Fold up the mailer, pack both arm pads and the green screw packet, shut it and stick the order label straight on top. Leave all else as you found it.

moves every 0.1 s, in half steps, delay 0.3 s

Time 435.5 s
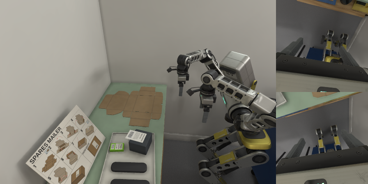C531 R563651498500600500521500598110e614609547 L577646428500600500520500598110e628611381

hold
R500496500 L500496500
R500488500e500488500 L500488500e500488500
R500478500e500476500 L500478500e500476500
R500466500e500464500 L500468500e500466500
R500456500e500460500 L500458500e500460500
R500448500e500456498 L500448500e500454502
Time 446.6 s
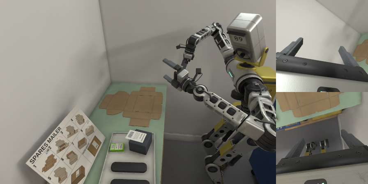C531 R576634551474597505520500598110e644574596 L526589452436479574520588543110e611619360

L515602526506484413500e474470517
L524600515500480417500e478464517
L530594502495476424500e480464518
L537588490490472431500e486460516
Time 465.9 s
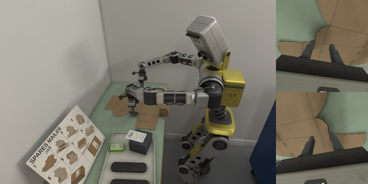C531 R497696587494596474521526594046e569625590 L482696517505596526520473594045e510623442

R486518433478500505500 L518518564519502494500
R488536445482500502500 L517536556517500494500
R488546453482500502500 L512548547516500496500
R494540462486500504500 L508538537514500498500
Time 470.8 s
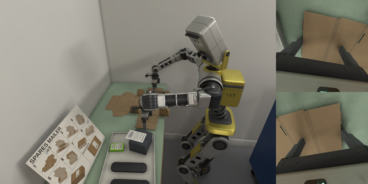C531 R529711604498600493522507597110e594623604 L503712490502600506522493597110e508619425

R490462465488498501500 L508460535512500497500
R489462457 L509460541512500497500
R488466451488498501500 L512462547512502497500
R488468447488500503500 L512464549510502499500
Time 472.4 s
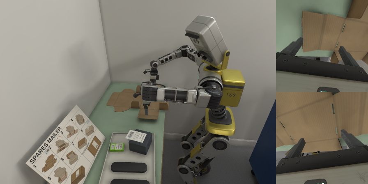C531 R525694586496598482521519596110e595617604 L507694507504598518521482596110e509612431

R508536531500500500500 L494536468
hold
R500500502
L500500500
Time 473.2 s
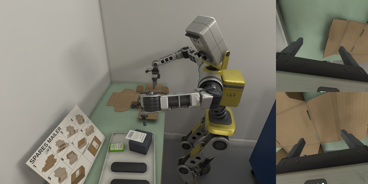C531 R529701603495598480521521595110e598621605 L503701490504598521521479595110e509615415

R491536479506496497500 L532494619494496501500e508504624
R497540488 L532494617494496501500e518508621
R500534498 L529500611496496502500e527514612
R500526500e500510498 L524532584498498502500e529532589
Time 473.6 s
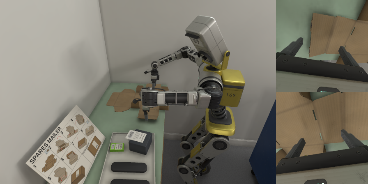C531 R526702598497599485518515597110e595621604 L508701506504598518520482596110e508617431

R500520500 L516562552498498500500e527544561
R498514500e496504498 L505560524e518540534
R500514496 L500542504e507526509
R503512477 L497524476500502502500
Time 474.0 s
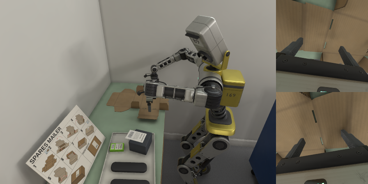C531 R526710597498599486517514597110e592624603 L514703529503599514517486597110e514620455

R503510453498502500500 L493510457
R503510437498504498500 L491512441502504500500
R502510435 L491512441
R504510435494502499500 L493512438500504498500
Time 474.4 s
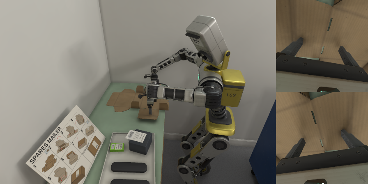C531 R526711596497599488517513598110e591623603 L515711531502599513517486598109e516626459

R504510435494504501500 L493514436
R504508435 L491512439502504500500e486490447
R505508437492502499500 L493512442
R501508460492502499500 L495512460
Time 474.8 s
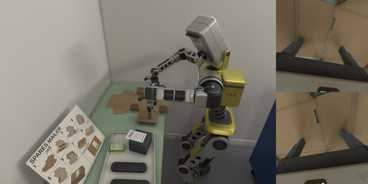C531 R526711584497599489519511598110e590623602 L514711520502599513520487597109e512623449

R502506480 L498510482
R501496494 L497498492502500498500
R502480502 L497482490
R500466538498500500500e521480510 L485458476
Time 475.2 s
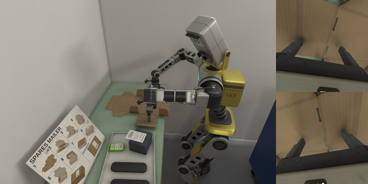C531 R526711574497599489521512597110e588623602 L513711510502599513521487597109e509621440

R501460578 L473440459500500500500
R501462598502500500500 L465440444
R504470600 L466452435e500464436
R512484601 L471476427
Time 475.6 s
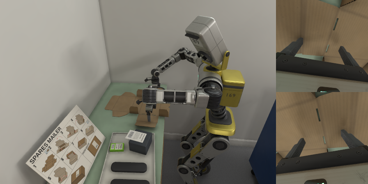C531 R526708576497599488521513597110e590621602 L511707507503599513521486597110e509618436

R517500597 L479496424
R513506561 L488506449
hold
R500502500502500500500
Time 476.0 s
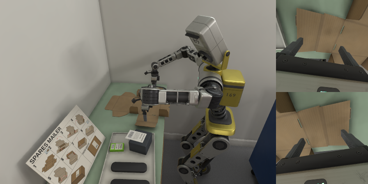C531 R527701598497599488521512597110e596619605 L504697493503599513521487597110e509611422

hold
L500500500
hold
hold
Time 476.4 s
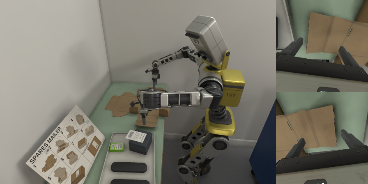C531 R529702606497599489521512597110e597621605 L503698487503599513521487597110e510611416

R498520496 L498524502
R497538492500502500500 L496546502498502500500
R497540494 L496546502
R500526500 L498528500
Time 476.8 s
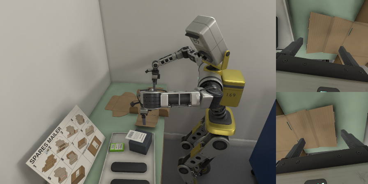C531 R529702606497599489521511597110e597620605 L503698487503599513521487597110e510611416

R500512500 L500514498
hold
hold
hold
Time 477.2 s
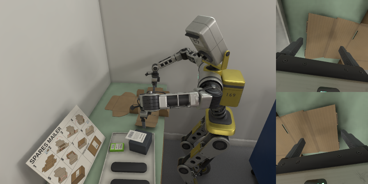C531 R529710605497599489522511597110e595623604 L502706487503599512522488597110e509616418

R499500494 L503502508
R498502486e492494499 L504506516
R496504482 L504508518
R496504482 L504506518
R496502486
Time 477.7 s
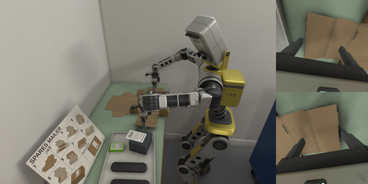C531 R529710603497599489522511597110e594623604 L503707489503599512522488597110e509617420

R496500486 L503498512
R496492484 L504492514506500499500e500492502
R496484484494498501500 L504486516
R496480482 L504482518
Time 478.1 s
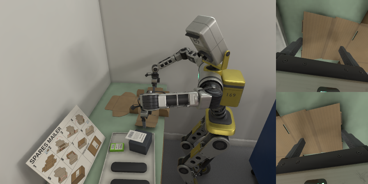C531 R528710602498600491522510597110e594623604 L503708490503599510522490597110e508617422

R494478483492500501500 L504480518508502499500
R494476481492500501500 L504478520
R496472480492500503500 L504478516506500499500
R495468478492500503500 L506474519506500497500
